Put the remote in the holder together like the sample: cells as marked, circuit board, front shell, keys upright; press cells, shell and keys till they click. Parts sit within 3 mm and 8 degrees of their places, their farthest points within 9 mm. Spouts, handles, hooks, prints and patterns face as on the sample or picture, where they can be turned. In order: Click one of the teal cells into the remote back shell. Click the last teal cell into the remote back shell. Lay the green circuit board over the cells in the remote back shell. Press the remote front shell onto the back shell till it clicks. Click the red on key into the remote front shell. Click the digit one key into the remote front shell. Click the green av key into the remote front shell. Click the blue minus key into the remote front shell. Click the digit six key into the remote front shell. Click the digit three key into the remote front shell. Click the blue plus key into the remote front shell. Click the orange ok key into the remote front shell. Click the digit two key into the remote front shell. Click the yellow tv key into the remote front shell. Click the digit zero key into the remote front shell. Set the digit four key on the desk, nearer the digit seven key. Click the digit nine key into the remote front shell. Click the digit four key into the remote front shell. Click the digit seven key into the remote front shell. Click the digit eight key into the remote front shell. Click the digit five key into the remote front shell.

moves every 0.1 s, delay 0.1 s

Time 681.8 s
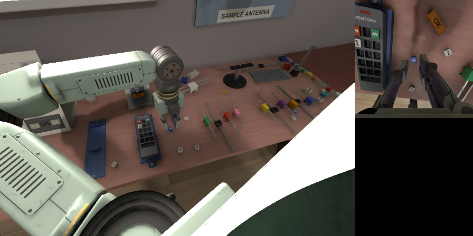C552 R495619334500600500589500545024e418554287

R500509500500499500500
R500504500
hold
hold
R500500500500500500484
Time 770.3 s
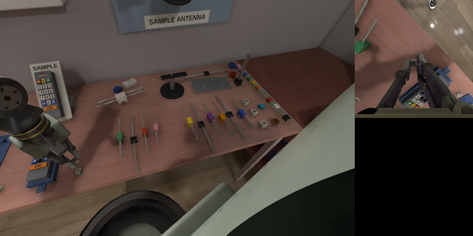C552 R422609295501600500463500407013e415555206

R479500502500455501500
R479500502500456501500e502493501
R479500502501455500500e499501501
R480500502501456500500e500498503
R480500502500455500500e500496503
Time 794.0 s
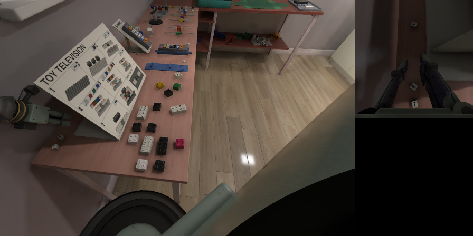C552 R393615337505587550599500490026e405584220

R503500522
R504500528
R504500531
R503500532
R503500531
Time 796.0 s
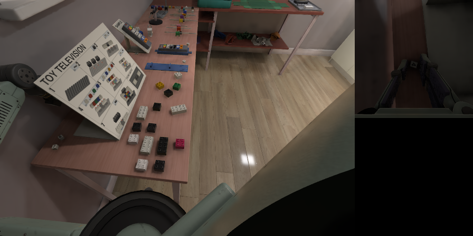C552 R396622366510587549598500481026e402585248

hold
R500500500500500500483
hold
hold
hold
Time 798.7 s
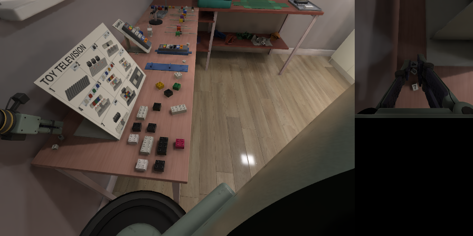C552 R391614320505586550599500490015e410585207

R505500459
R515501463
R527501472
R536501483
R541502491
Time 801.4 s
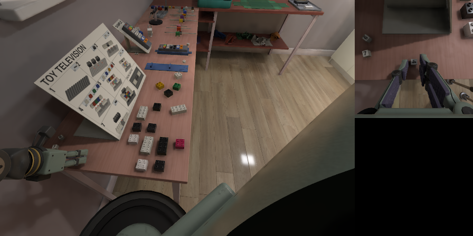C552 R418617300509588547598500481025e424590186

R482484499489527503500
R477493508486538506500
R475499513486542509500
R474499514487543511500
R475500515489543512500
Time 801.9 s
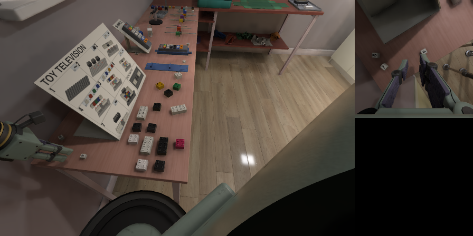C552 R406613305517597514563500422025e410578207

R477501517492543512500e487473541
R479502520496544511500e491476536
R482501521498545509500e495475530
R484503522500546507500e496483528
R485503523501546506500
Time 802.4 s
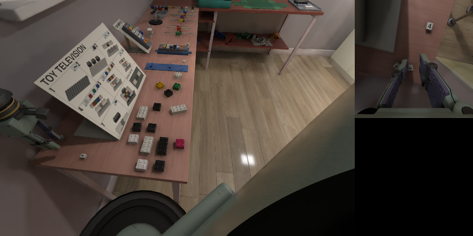C552 R396613315506600499486500401025e405566226

R487503523501544505500
R488503522501542504500
R491502517502532503500
R494501511502521502500
R497500505501511501500
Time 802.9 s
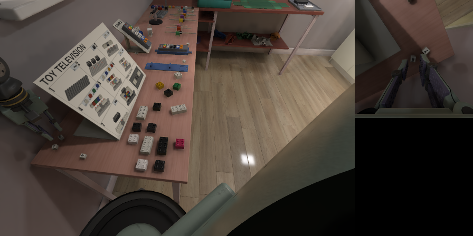C552 R391614324501600500436500423025e403568236

hold
hold
R500500500
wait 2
R500505500500500500496
R500510500
R500515500
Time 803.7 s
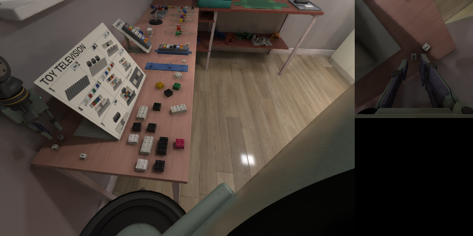C552 R391616324500600500433500426021e403569236

R500517500
R500514500
R500509500
R500504500
hold
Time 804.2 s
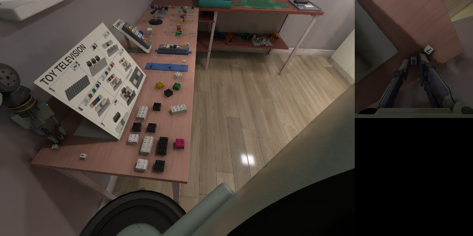C552 R391622324500600500433500426021e403572236

hold
R500500500500500500487
hold
hold
hold
hold
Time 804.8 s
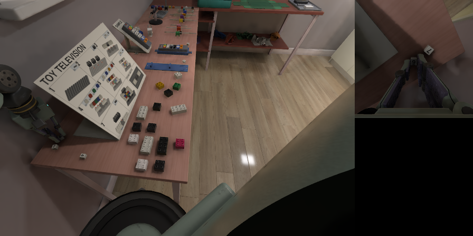C552 R391622324500600500433500426013e403572236

hold
R500500500500500500494
hold
hold
hold
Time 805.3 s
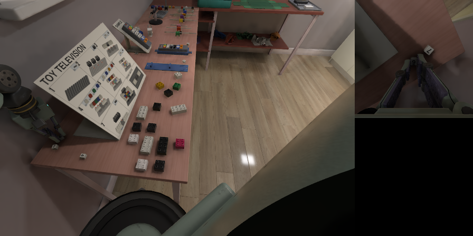C552 R391622324500600500433500426013e403572236

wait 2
R500495500
R500488500
R501479498500499500500
R502473494500498500500
R507477479500495500500
R514484463500490500500e509482462
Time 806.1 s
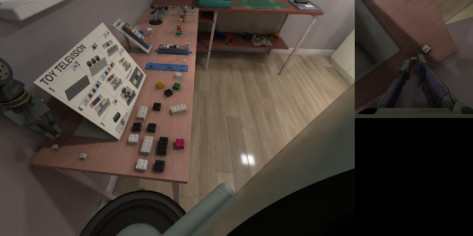C552 R392612321500600500436500423013e404567232

R524490454500484500500e515477450
R534494455500479499500e517481453
R545497467500474499500e515486465
R554498480499471499500e512483479
R558498488499470499500e508486491
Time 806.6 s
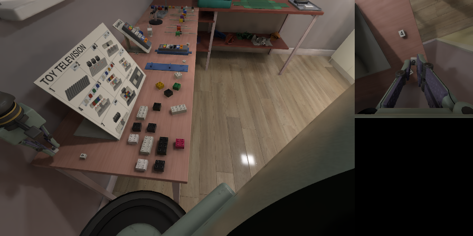C552 R409609303499600501466500406013e412557212

R557498492500470499500e505490496
R549498495500474498500e504488500
R539498496500480498500
R527499497500486499500
R516500499500491499500
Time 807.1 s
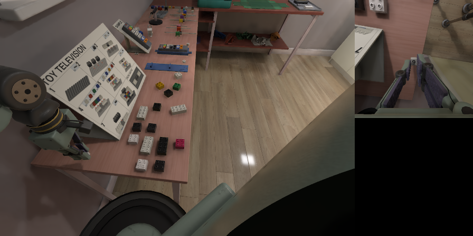C552 R434608299499600500510500401013e414550211

R507500500
hold
hold
hold
B499499501
B498496506
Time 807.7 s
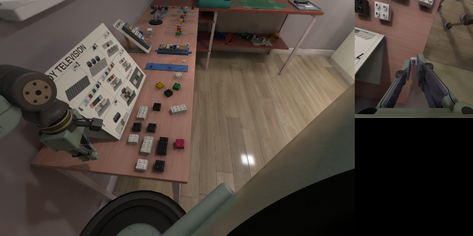C552 R437608299500600500516500401013e414550211

B497491513
R501500500 B495486520
B493481526
B491477532
B490473537
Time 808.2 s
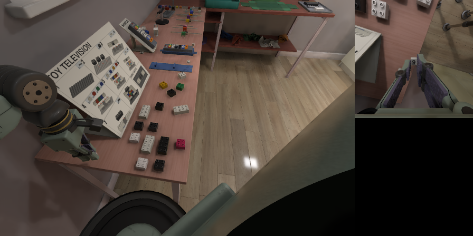C552 R437608299500600500516500401013e414550211

B489469543
R500500500 B488465548
B487462551
B486459556
B486458558
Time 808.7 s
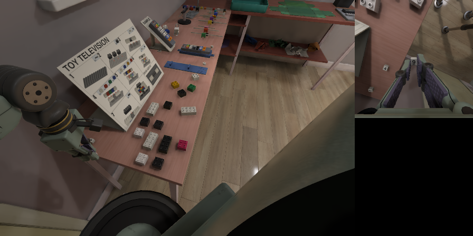C552 R437608299500600500516500401013e416550210

B485456562
B485455563
B485455562
B485455562
B485456561
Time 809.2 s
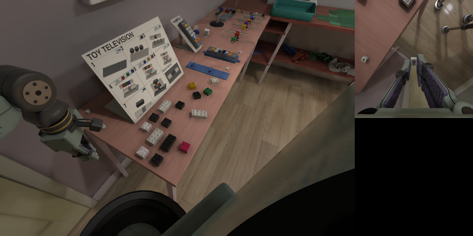C552 R437608299500600500516500401013e416550209

B485456562
B486458557
B486461554
B487463551
B488466547
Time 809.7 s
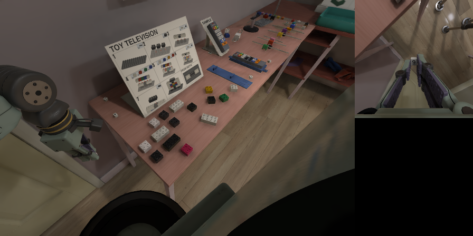C552 R437608299500600500516500401013e416550210

B489470542
B491475536
B492478530
B494483524
B495487518
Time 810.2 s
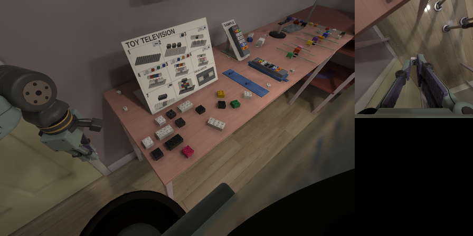C552 R437608299500600500516500401013e415550211

B497492511
B499497504
B500498501
B500494500
B499489500
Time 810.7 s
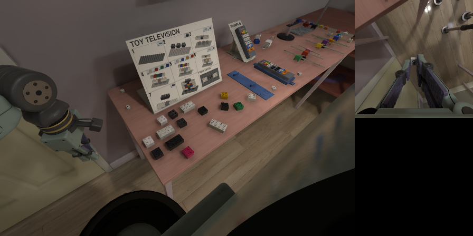C552 R437608299501600500516500401013e415550212

B499484500
B500480500
B500476500
B500472500
B500469500
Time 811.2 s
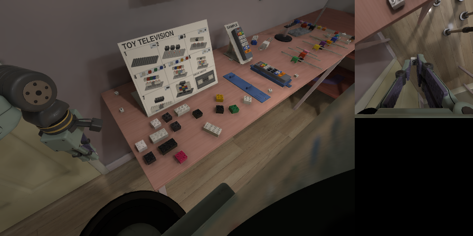C552 R437608299500600500516500401013e414550211

B500466500
B499463500
B499460500
B500459500
B500458500
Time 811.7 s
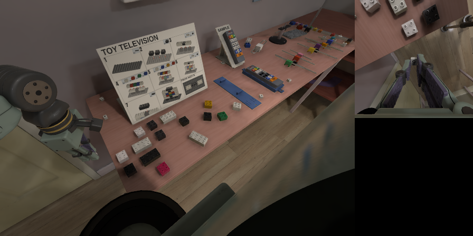C552 R437608299500600500516500401013e416550213

B500457500
B499455500
B499455500
B500455499
B500457499
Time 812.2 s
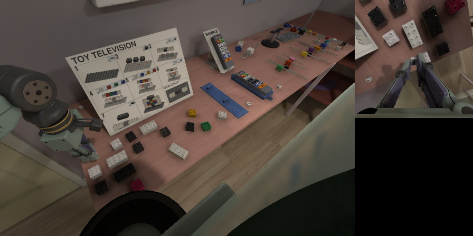C552 R437608299500600500516500401013e414550211

B500458500
B499460500
B500461500
B500465500
B500468500
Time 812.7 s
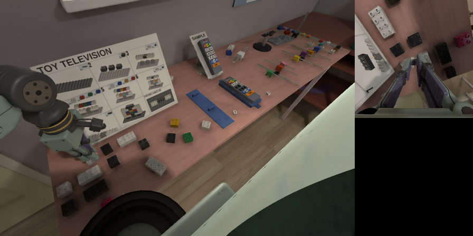C552 R437608299500600500516500401013e415550212

B499471500
B500475500
B500478500
B500483500
B500487500
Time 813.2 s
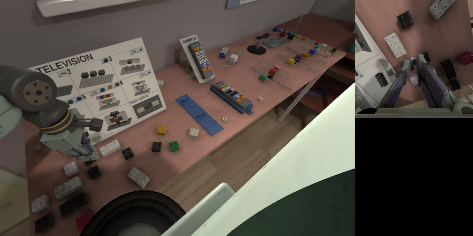C552 R437608299500600500516500401013e414550211

B500492500
B500496500
hold
hold
hold
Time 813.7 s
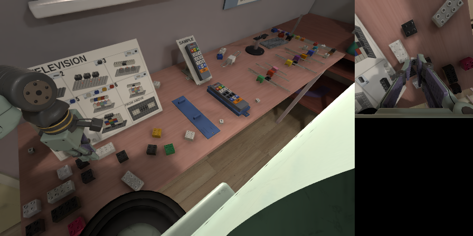C552 R437608299500600500516500401013e414550211

hold
R505500503500498500500
R513500507500494500500e493504513
R524500515500489500500e489503526
R535500522500484500500e487502540
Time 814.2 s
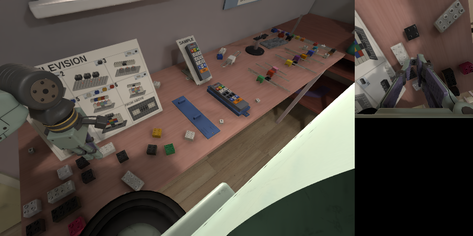C552 R444608304500600500527500404013e412551217

R546500528500480500500e486501555
R553500532500476500500e489498566
R556500534500475499500e495497573
R558500534501474499500e501501576
R558500535501473499500e508505579
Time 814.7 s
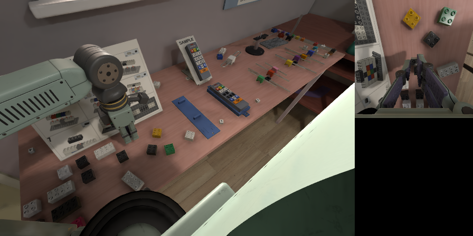C552 R473608321500600500566500425013e408549253

R558500535501473500500e516504578
R557500535501474500500e522506575
R557500534501474499500e531501569
R557500535501474499500e535503564
R558500535501473499500e542501560
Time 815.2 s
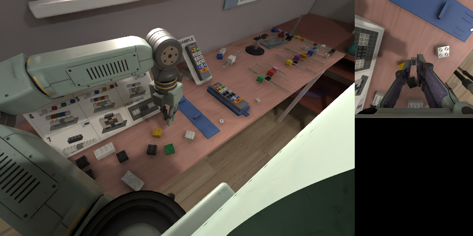C552 R500608337500600500591500459013e422550292

R557500535501474499500e545501553
R558500536501473499500e549506551
R558500536500473500500e552504545
R556501535501474500500e555497536
R557500535501474500500e557495530
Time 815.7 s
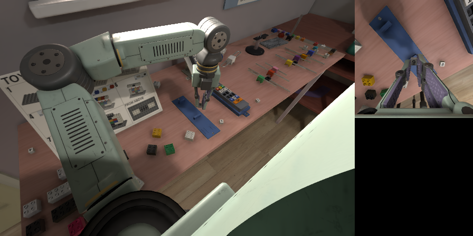C552 R531608356499600499600501506013e449551318

R557500535501474499500e558498526
R558500536501473499500
R556500536501474500500
R547502531502478500500
R537506524502482499500
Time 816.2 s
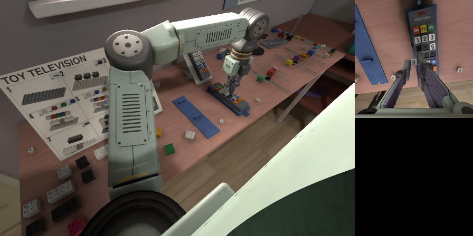C552 R560608373499600499587501549013e482551329

R521511515501489499500
R506513507
R499509503
hold
hold
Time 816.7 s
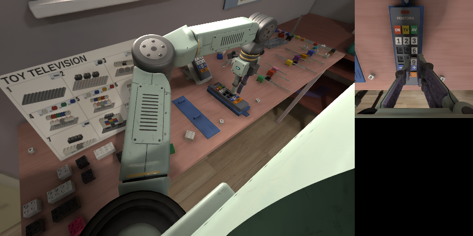C552 R565613377500600500582500557013e488554331

hold
hold
hold
R499501501
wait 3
R501501500
R501503500
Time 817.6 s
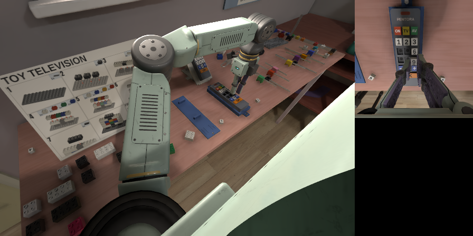C552 R565613377500600500582500557013e488554331

R501505500
R501505500
R500505500
R500506500
R500507500
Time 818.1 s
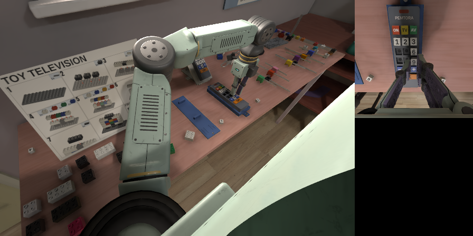C552 R565615377500600500582500557013e488555331

R500508500
R500510500
R500512500
R500512500500500501500
hold
hold
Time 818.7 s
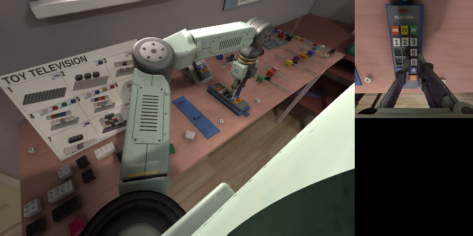C552 R566616378501600500582499558013e488556332

R499513500
R499514500
R500515500
R500516500
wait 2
R499518500
R499518500
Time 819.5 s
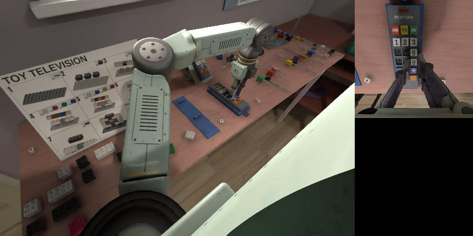C552 R566616378501600501582499558013e488556332

R499519500
hold
hold
R499509500
R499502500499500501510
R500500500499500501506
